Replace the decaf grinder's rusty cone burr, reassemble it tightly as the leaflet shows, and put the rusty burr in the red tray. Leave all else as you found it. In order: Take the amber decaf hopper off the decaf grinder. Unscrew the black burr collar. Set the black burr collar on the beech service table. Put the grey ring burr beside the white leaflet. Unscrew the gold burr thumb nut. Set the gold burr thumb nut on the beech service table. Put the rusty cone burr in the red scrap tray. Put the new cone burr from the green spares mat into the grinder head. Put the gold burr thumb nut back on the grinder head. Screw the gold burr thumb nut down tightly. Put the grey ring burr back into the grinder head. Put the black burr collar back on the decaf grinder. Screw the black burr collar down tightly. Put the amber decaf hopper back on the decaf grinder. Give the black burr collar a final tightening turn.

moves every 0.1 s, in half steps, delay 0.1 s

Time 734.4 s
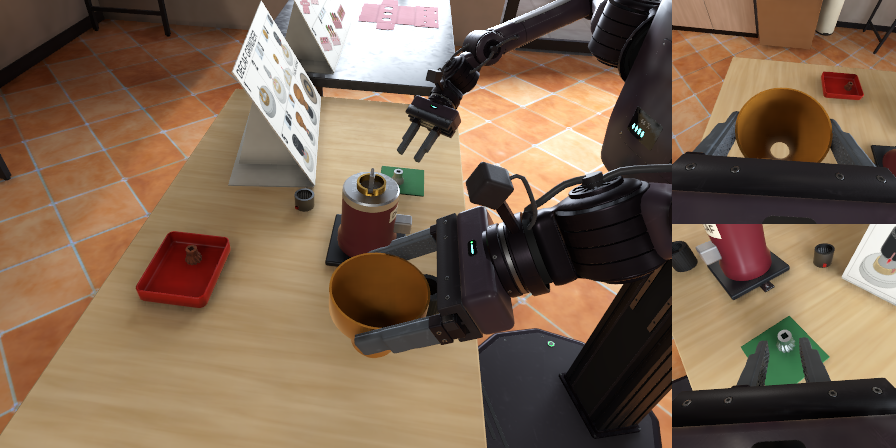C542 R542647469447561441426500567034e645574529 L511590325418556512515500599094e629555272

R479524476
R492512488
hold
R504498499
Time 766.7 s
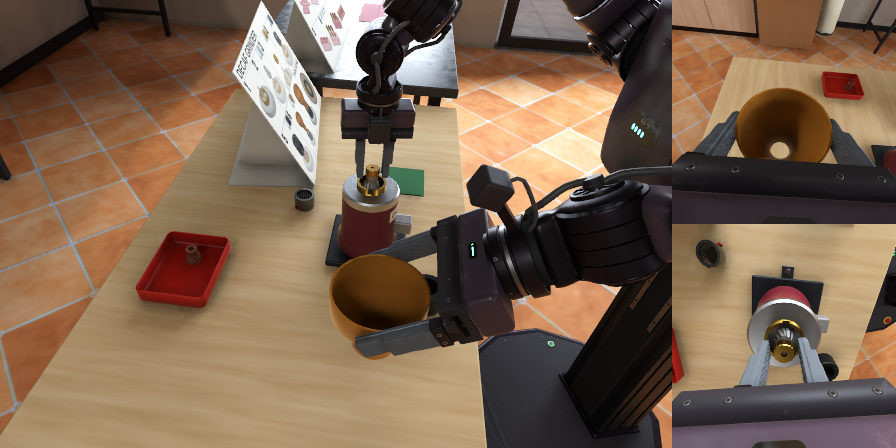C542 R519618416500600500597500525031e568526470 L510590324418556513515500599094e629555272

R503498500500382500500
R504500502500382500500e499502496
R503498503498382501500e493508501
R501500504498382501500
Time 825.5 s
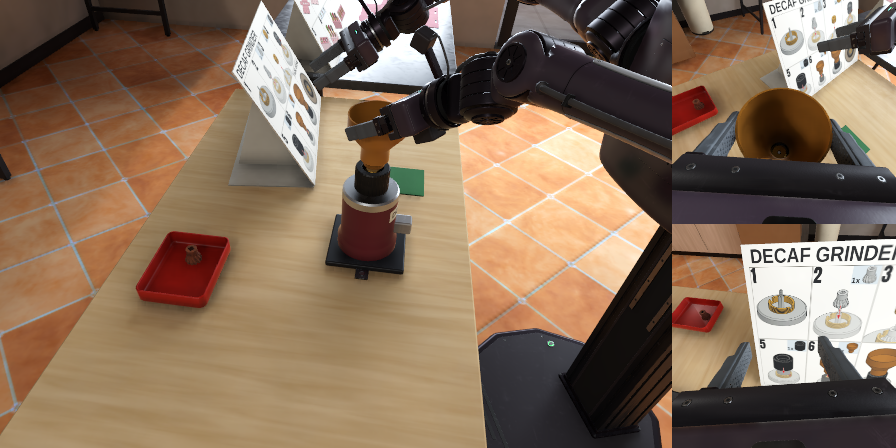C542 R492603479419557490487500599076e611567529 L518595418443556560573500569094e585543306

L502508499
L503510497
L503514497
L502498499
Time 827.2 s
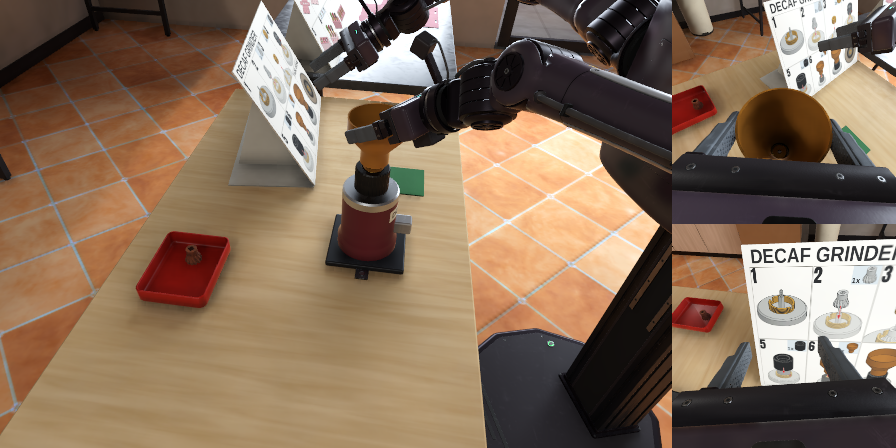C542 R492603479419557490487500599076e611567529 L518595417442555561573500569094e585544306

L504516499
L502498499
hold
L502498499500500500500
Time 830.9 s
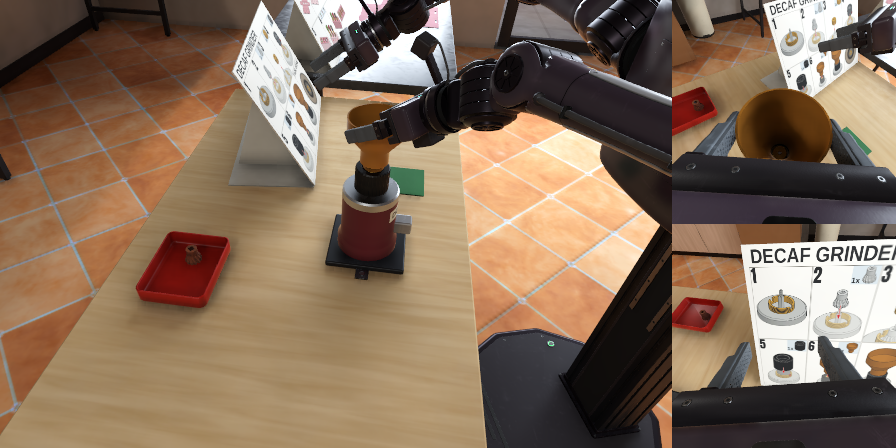C542 R492603479419557490487500599076e611567529 L517595418442554561572500569094e585545306

hold
L506506500
L507506502
hold
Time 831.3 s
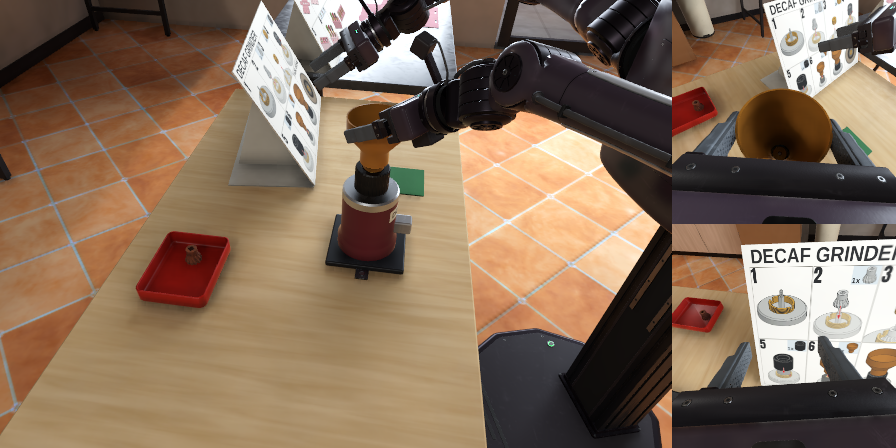C542 R492603479419557490487500599076e611567529 L517595418442554561572501569094e585545306

L510506499
L511506498
hold
L511506498
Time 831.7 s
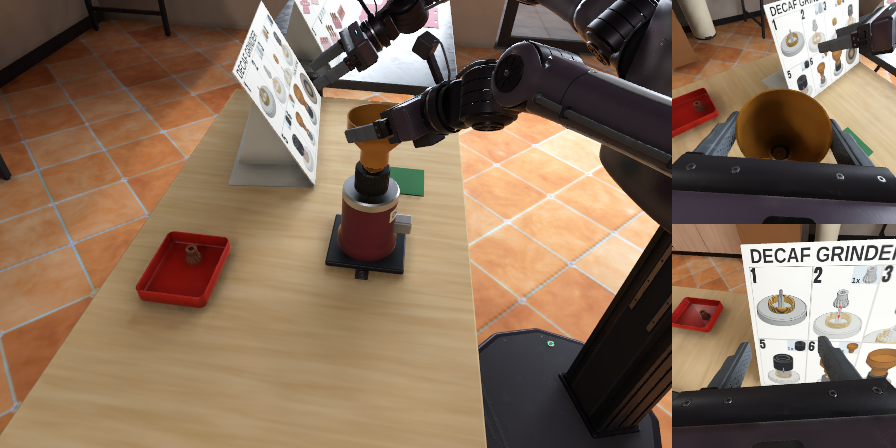C542 R492603479419558490487500599076e611567529 L517595418441553561572501569094e585545306

L512508495
hold
L507508496
L502508496
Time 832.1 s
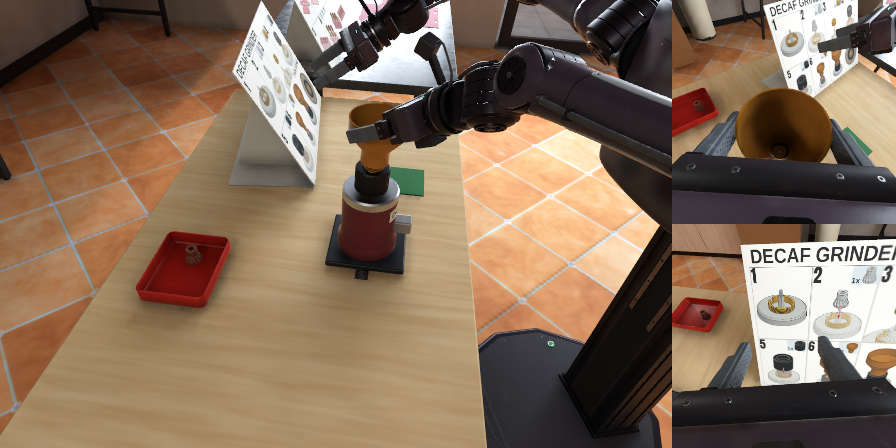C542 R492603479419557490487500599076e611567529 L518595418441553561572501569094e585545305

L496508495
L495508494
L493508495
L490508495
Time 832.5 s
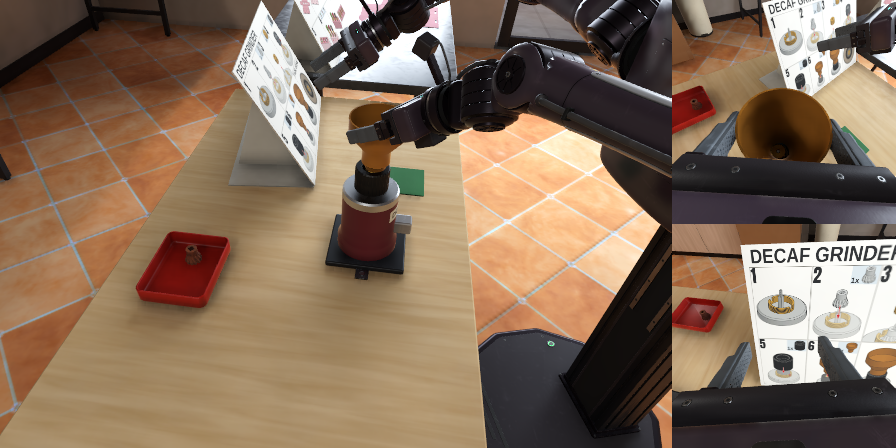C542 R492603479419557490487500599076e611567529 L518595417443554562573499569094e585546305

hold
L497506497
L500506497
hold
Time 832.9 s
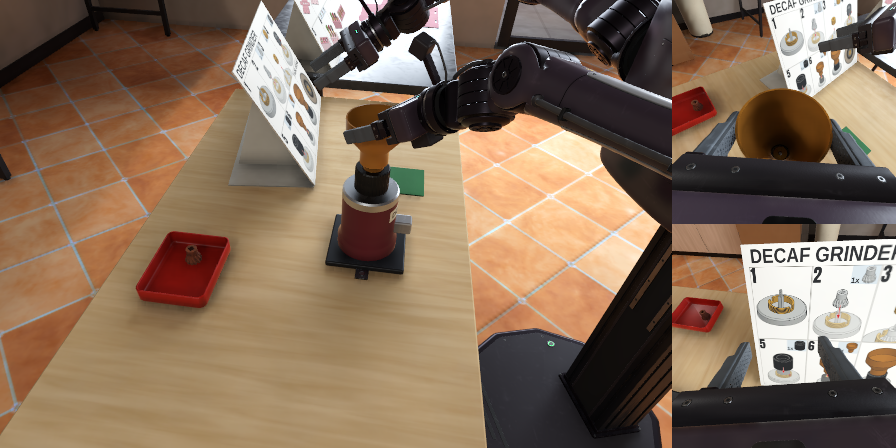C542 R492603479419557490487500599076e611567529 L517595418442554561573500569094e585545306

L502506496500502500500
hold
hold
L500506497
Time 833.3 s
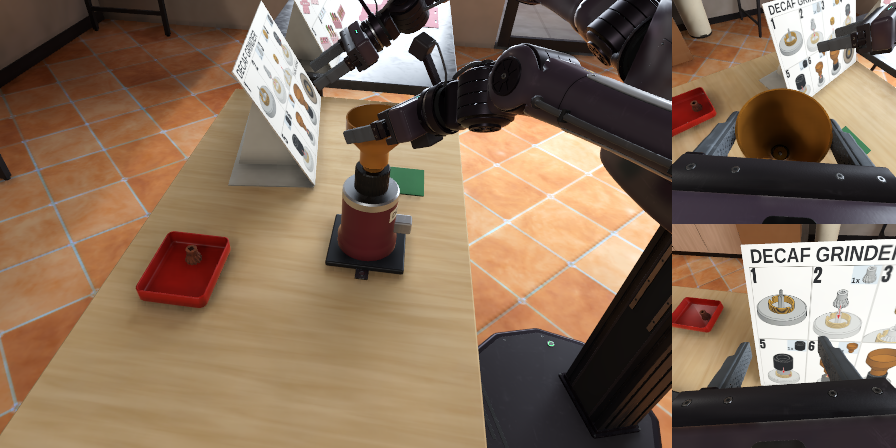C542 R492603479419557490487500599076e611567529 L517595418443554562573500568094e585546305

L500506500
L498506501
L501506502
L503506497
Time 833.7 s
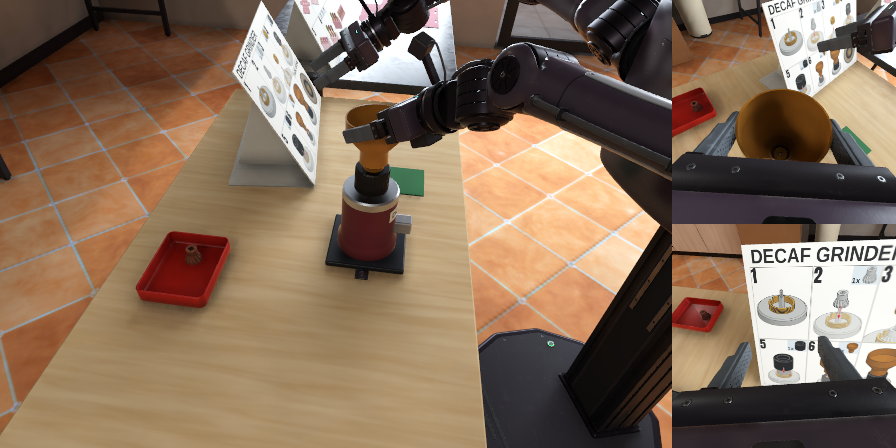C542 R492603479419557490487500599076e611567529 L517596418443554562573500568094e585546306

hold
hold
L503506497499502498500
L503508497
L504508499
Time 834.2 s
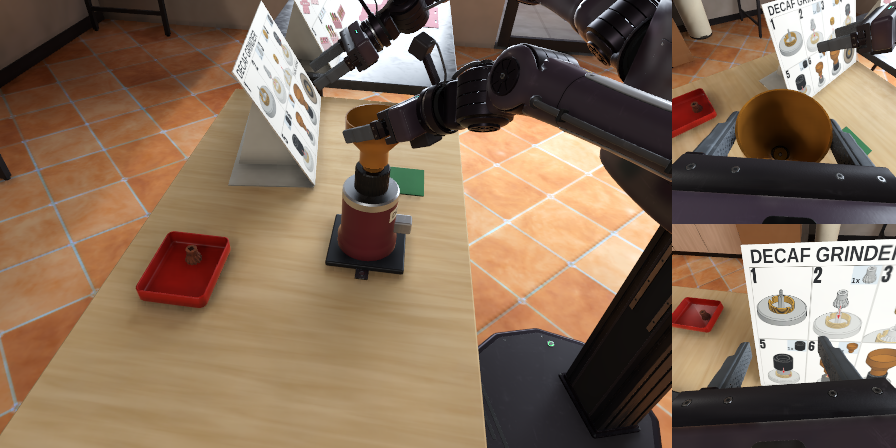C542 R492603479419557490487500599076e611567529 L517596418443554562574500567094e585546306

L507506499
L508508501
L510508502
L510506502
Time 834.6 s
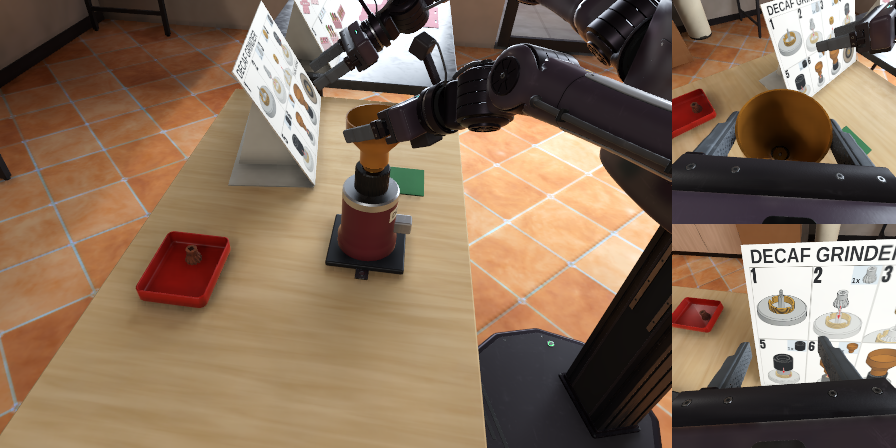C542 R492603479419557490487500599076e611567529 L517596418443554562574501568094e585546306

L513506502
L515508502
hold
L517506501
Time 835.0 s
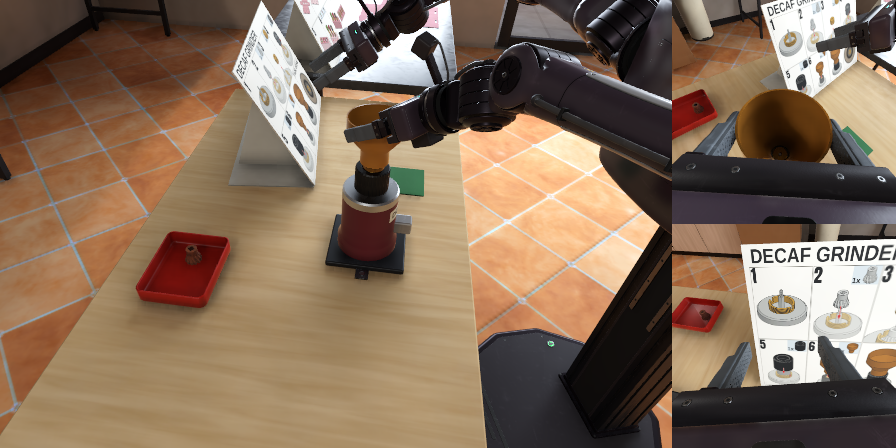C542 R492603479419558490487500599076e611568529 L517595418442553561573502568094e585545306

L517508501
L515508502
L513508502
L510508502
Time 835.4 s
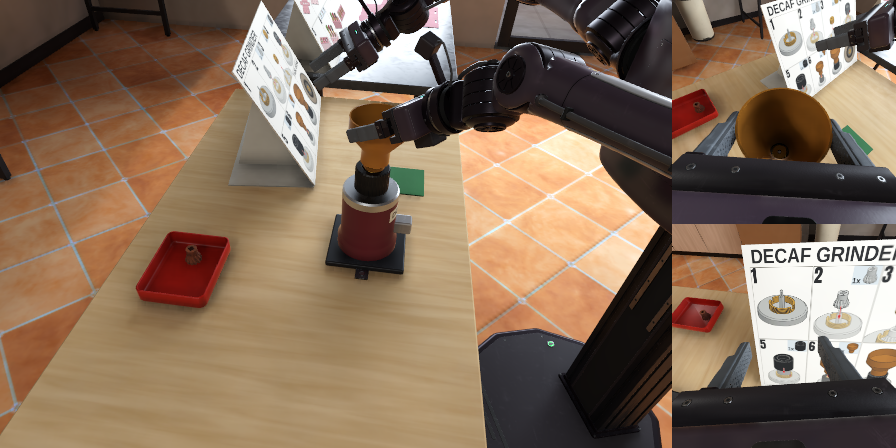C542 R492603479419557490487500599076e611568529 L518595418442554561573503568094e585545305

hold
L508508501
L506506500
L504508499
L504506499
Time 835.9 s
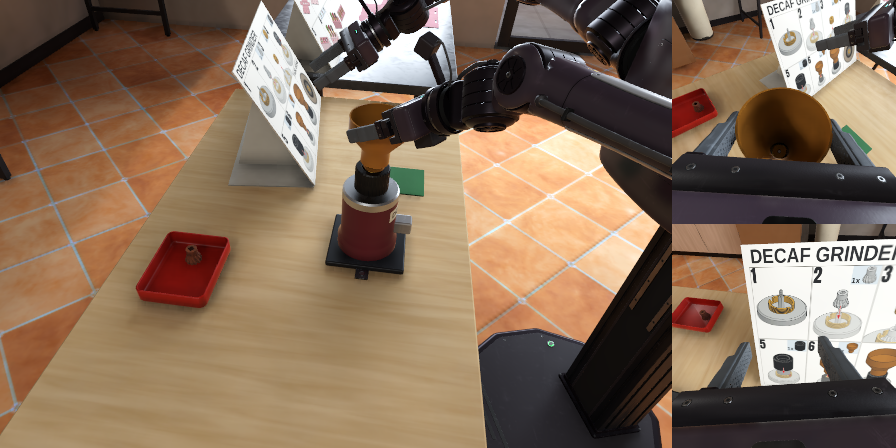C542 R492603479419557490487500599076e611568529 L518595418443554561574501568094e585546305

L502506499
L500508497
L497506497
hold
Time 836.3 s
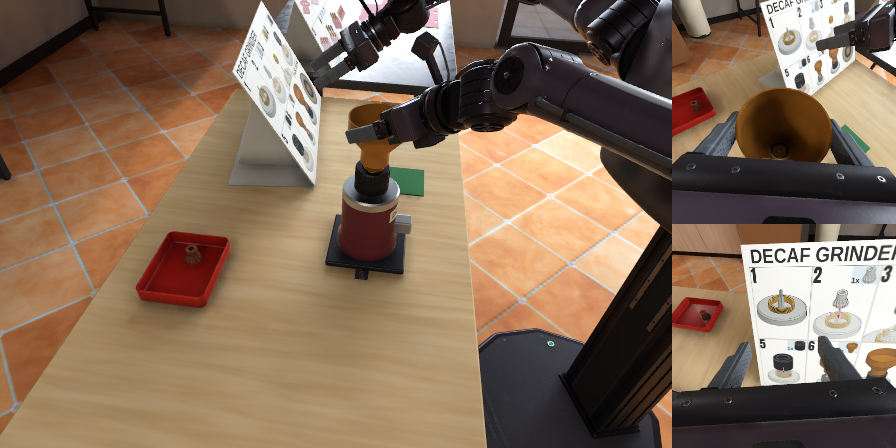C542 R492603479419557490487500599076e611567529 L518595418443554562574500567094e585546305

L496506498
L496506498
hold
L502506496
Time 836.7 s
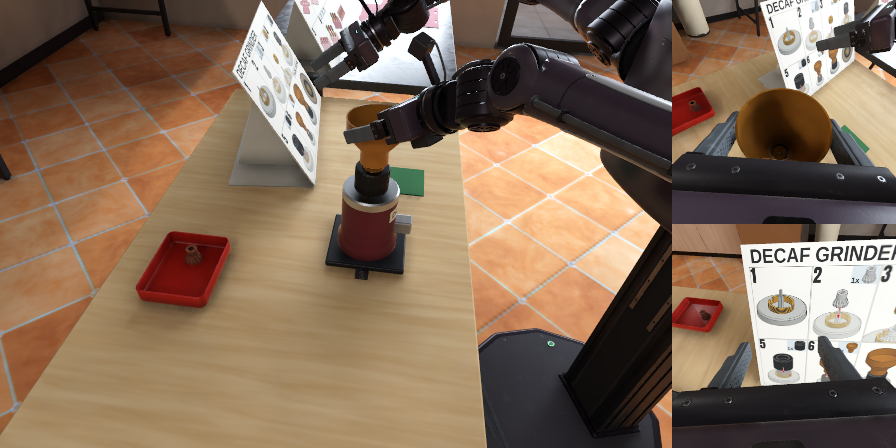C542 R492603479419557490488500599076e611567529 L517596418444554562574500567094e585546305

L503508495
hold
L502510496
hold
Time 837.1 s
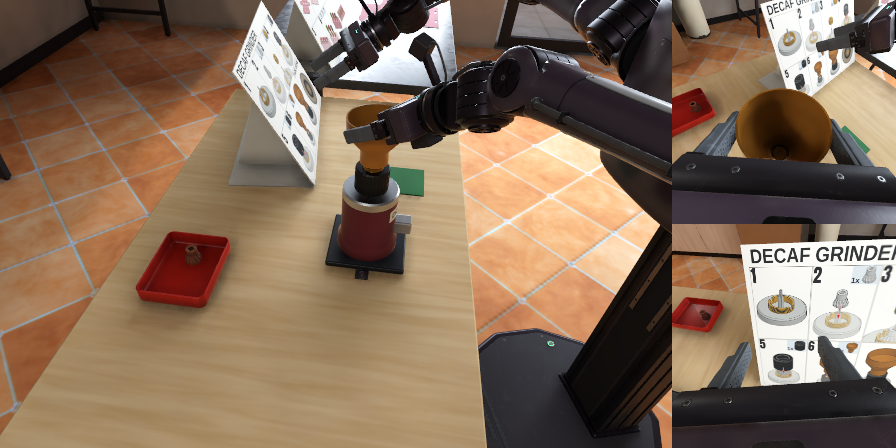C542 R492603479419557490487500599076e611567529 L517596418443554562574500567094e585546305

hold
L502508496
L502508496497502500500
hold
L500508497
hold
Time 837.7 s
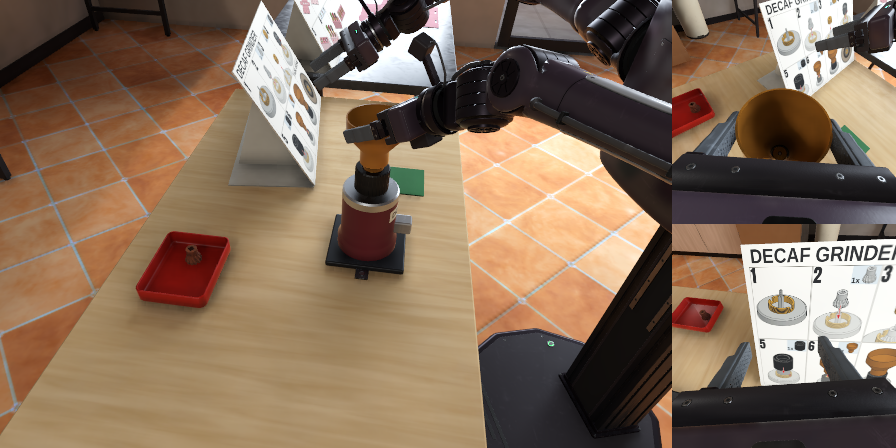C542 R492603479419557490487500599076e611567529 L517596418444554563575500567094e585546305

L502506499
hold
L503506500
L506506500
L504506499
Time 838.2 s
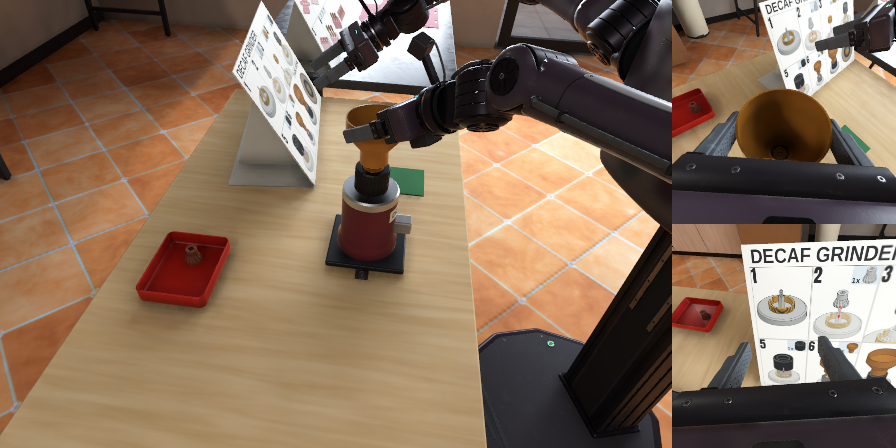C542 R492603479419557490487500599076e611567529 L517596418444554562575501567094e585546306

L503508497
hold
L503506497
hold
L504508499
L507508499
L509506498
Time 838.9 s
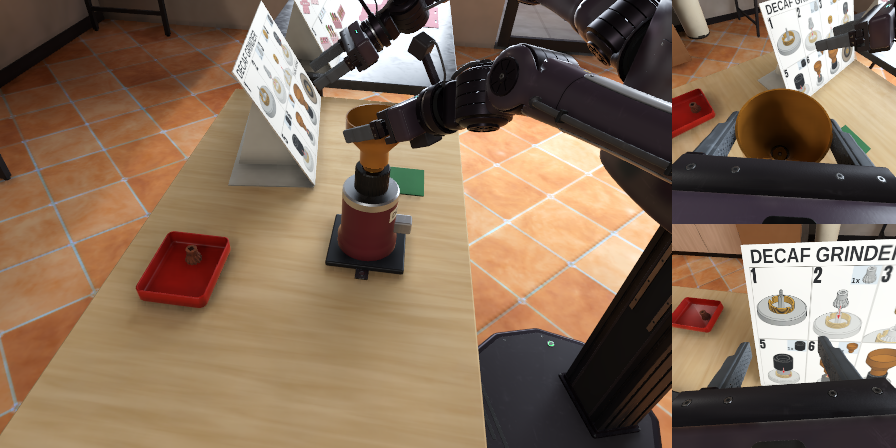C542 R492603479419557490487500599076e611567529 L517596418444554562574501567094e585546305

L510508496
L510508496500502497500
hold
L507508496
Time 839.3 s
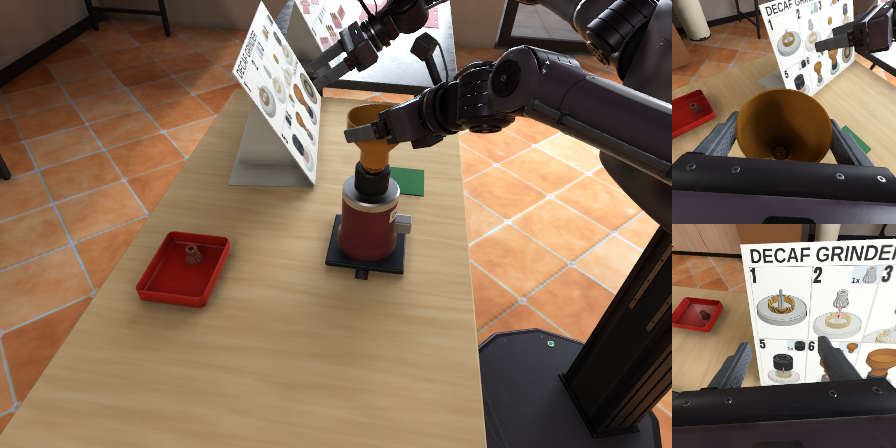C542 R492603479419557490487500599076e611567529 L518596418443553563575501567094e585546305

L509508498499504496500
L508508501
L506508500497500497500
L506508498499496498500
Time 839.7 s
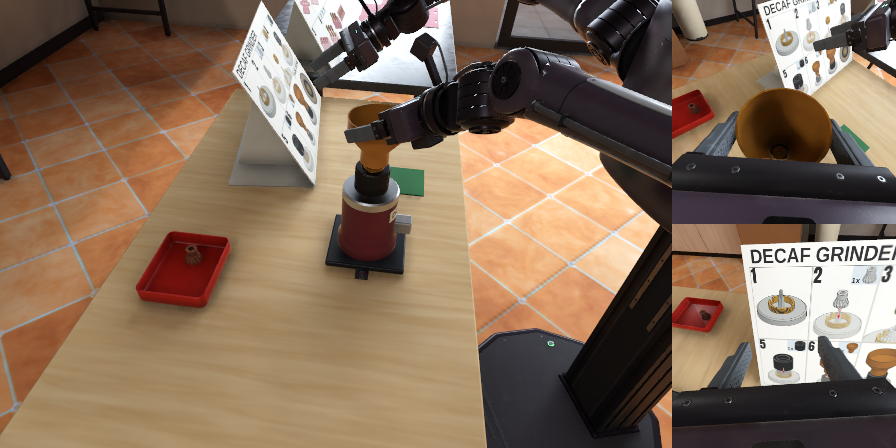C542 R492603479419557490487500599076e611567529 L518595418444554563575501566094e585546305

L506508498500494497500
L504508499500500497500
L504508502500508497500
L504508502500508497500
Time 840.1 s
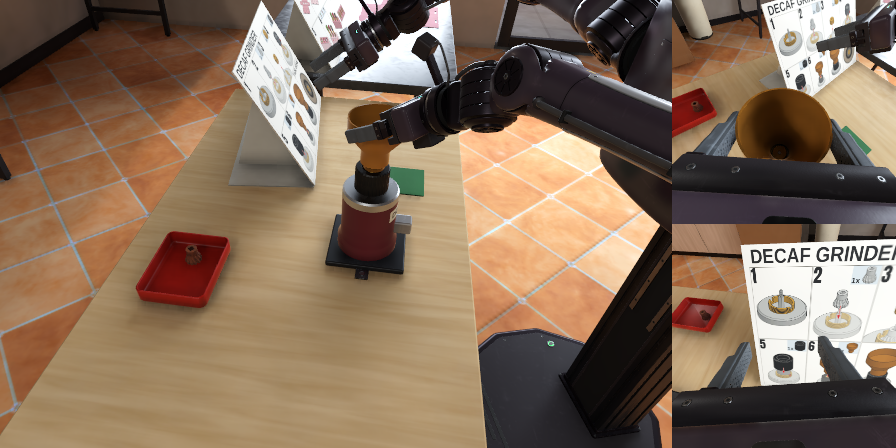C542 R492603479419557490487500599076e611567529 L518595418443554562574501567094e585547305

L506508500499502498500
L506508500499494498500
L503506500
L504508502
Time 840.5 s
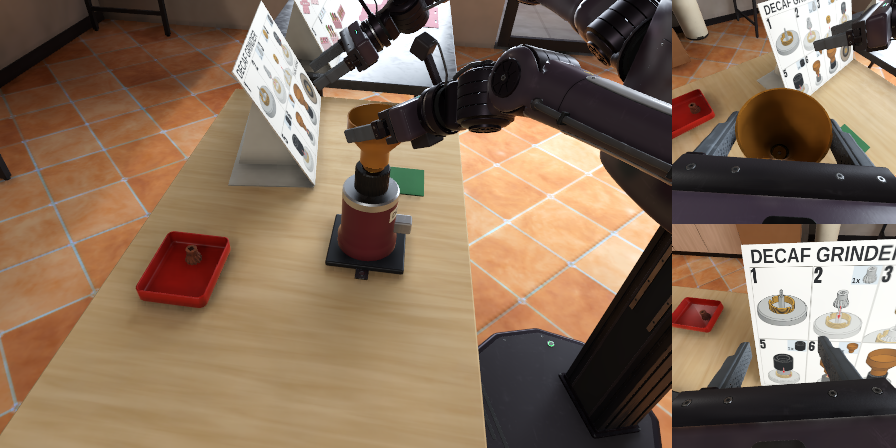C542 R492603479419557490487500599076e611567529 L518596418443554562574501567094e585546305

L507506502502504499500
L508506501502508499500
L507508499500504497500
L507508499500496497500
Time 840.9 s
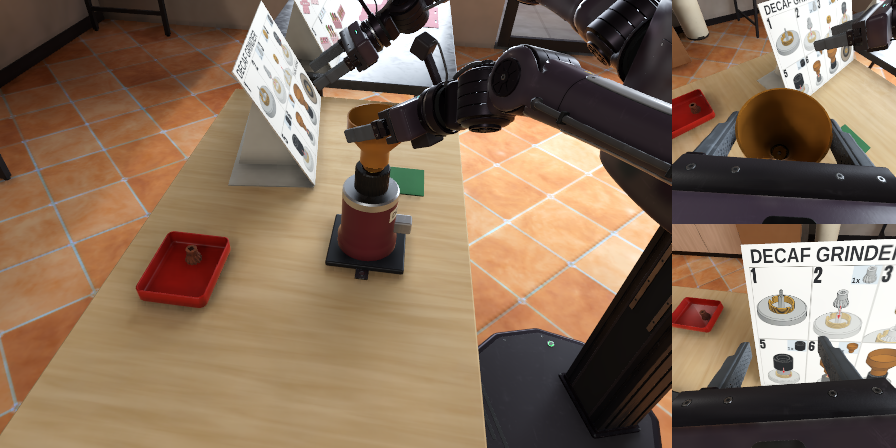C542 R492603479419558490487500599076e611567529 L518596418445554564576501565094e585547305

L507508499499494498500
L509508498
L506508498500504497500
L507508499500508497500
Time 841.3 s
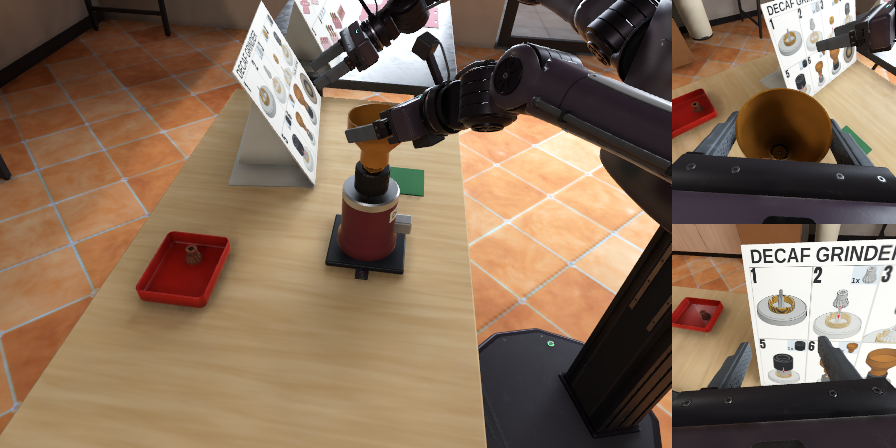C542 R492603479419557490487500599076e611567529 L518595418442554562574501568094e585547305

L506508498
L505508496500498497500
L502508496499494496500
hold
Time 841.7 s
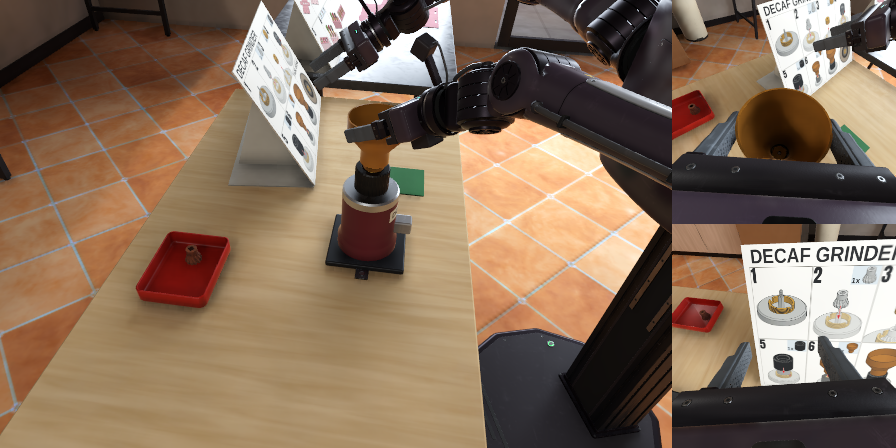C542 R492603479419557490487500599076e611567529 L518595418443553563574500567094e585547305

L504508499499502498500
L504508502499506498500
L503508500499506498500
L504508499499500498500
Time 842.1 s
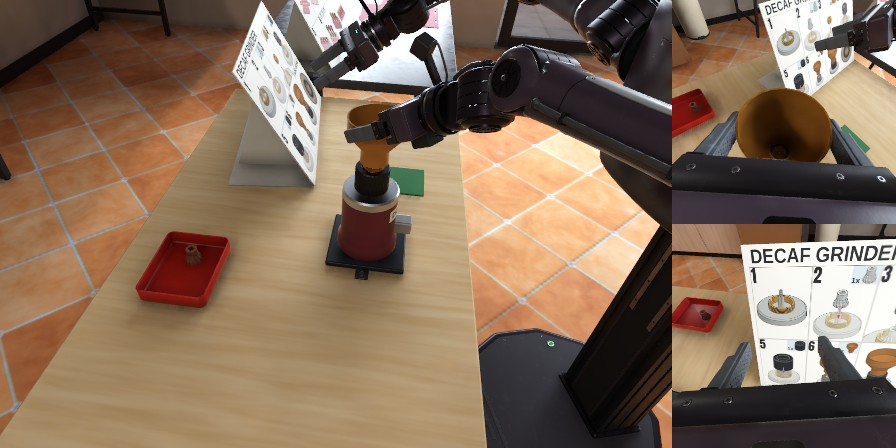C542 R492603479419557490487500599076e611567529 L517596418445554563575500566094e585547305

L506508500500494500500
L506508500500494500500
L506508500500500497500
L508508501500506497500
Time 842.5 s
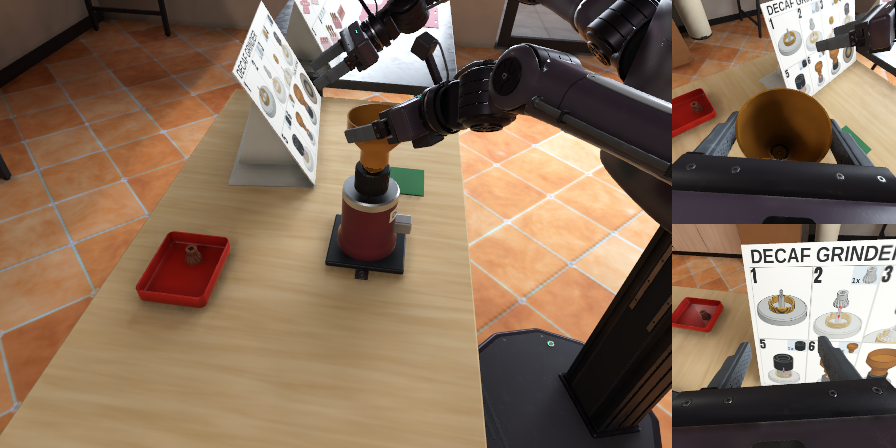C542 R492603479419557490487500599076e611567529 L518596418442554562573501568094e585547305

L508506501500508497500
L510508499500504497500
L510508496500496497500
L510508496500494497500
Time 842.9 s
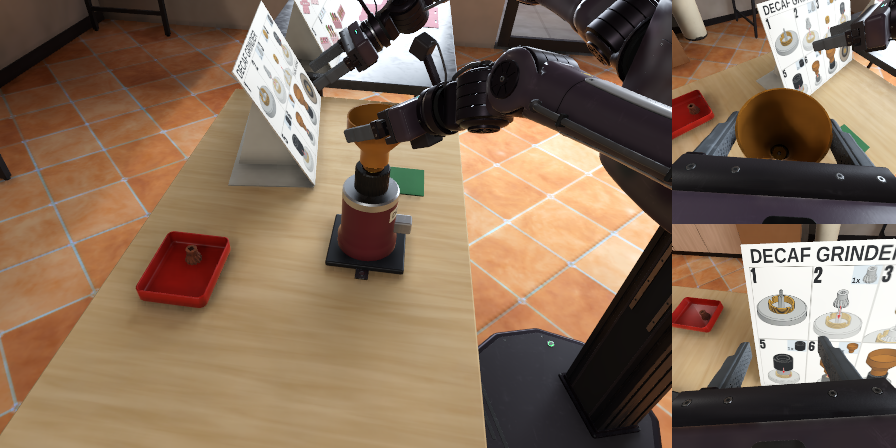C542 R492603479419558490487500599076e611567529 L518595418444553563575501566094e585547305

L509508495
L507508499499506496500
L504508499499508496500
hold
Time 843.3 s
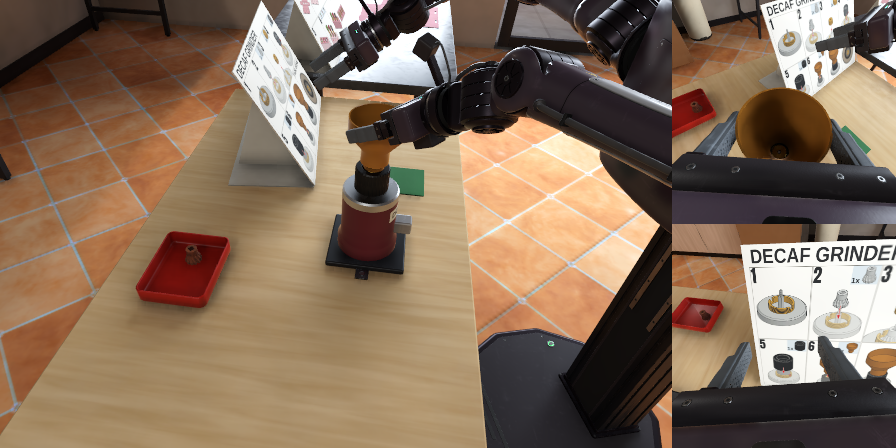C542 R492603479419557490487500599076e611567529 L518595418444554563575501566094e585547304

L502508496499498498500
L500508497499494498500
L499508498
L499508498499502498500
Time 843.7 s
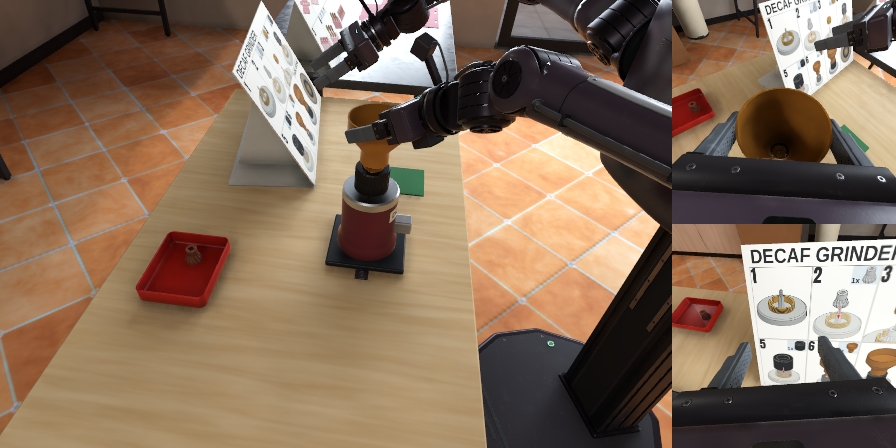C542 R492603479419557490487500599076e611567529 L518595418443554562574500567094e585547305

L500508500500506500500
L500506500
L502506496
L502506496497500500500
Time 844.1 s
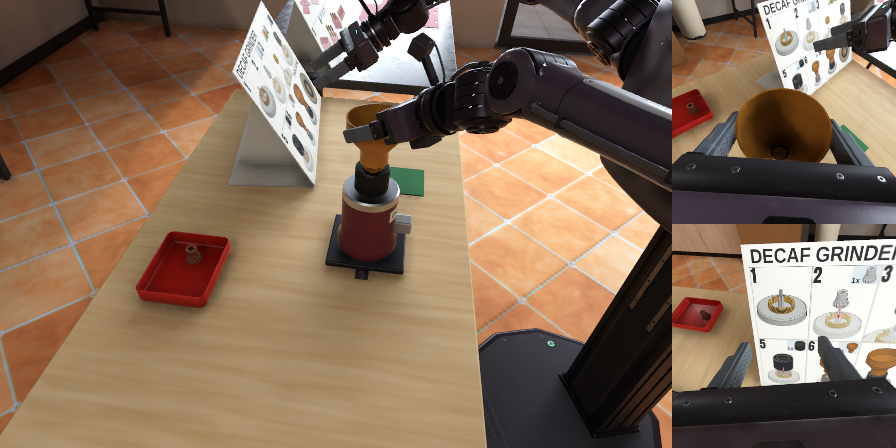C542 R492603479419557490487500599076e611567529 L517596418445554564576500565094e585548305

hold
L503508495
hold
hold
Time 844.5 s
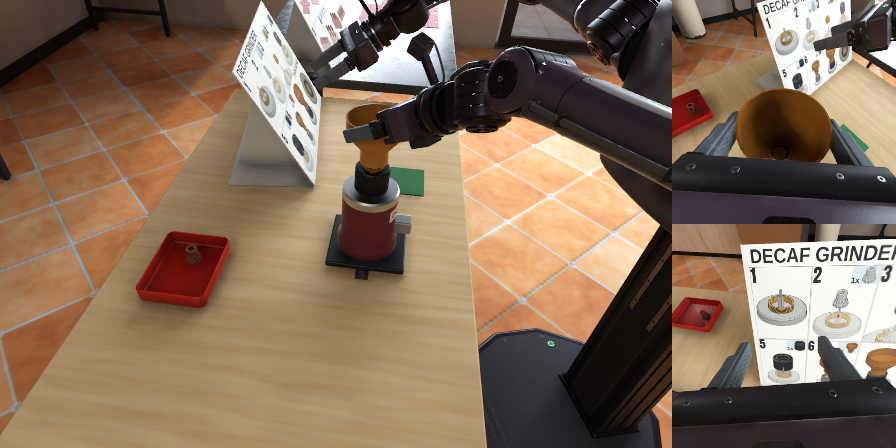C542 R492603479419557490487500599076e611567529 L517596418445554564576500565093e585548305

L502508496
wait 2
L503508497497498500500
L502506496497494500500
L505508496
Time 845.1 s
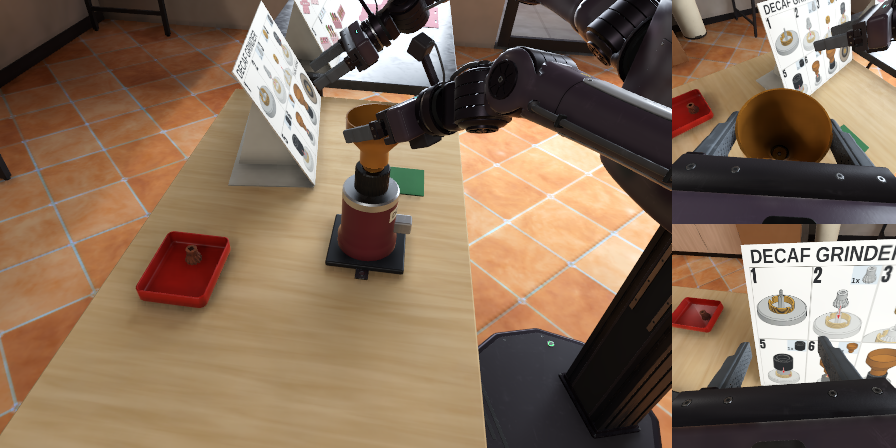C542 R492603479419557490487500599076e611567529 L517596418444554563575500566093e585547305

L504508499500500500500
L506506500499506498500
L508506501499506498500
L510508499
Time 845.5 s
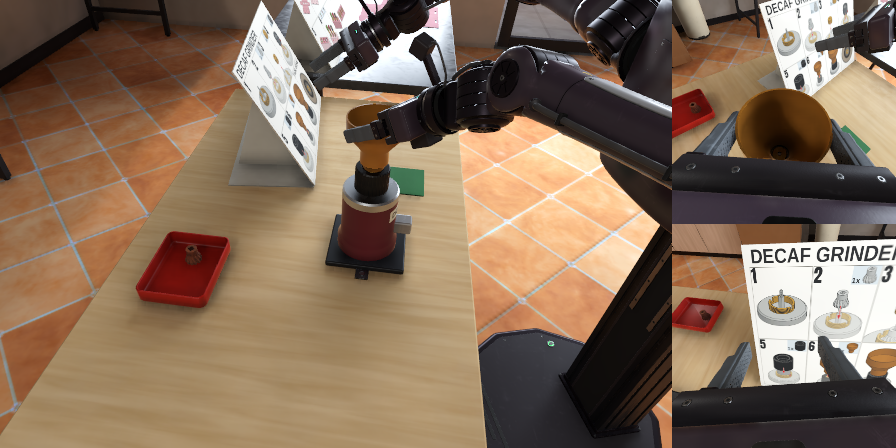C542 R492603479419557490487500599076e611567529 L517596418444554563575500566093e585547305

L510508499499496498500
L511508498500494497500
hold
L513508499499506496500
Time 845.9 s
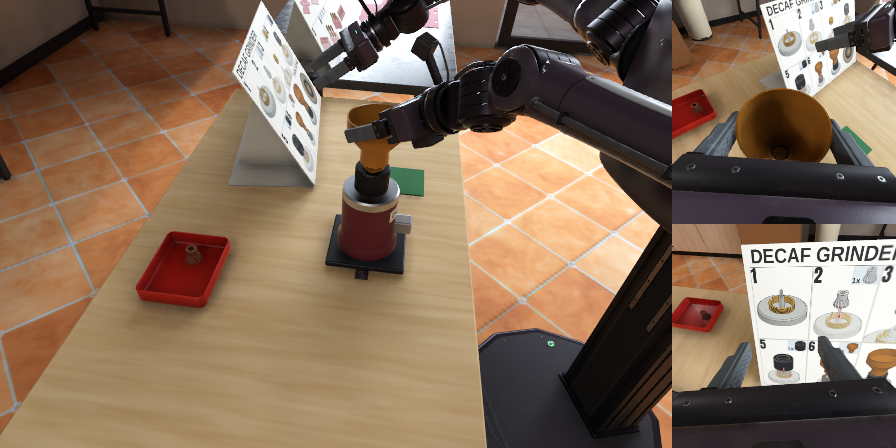C542 R492603479419557490487500599076e611567529 L518596418442553561573501568094e585547305

L514508501499510496500
hold
L510508502
hold
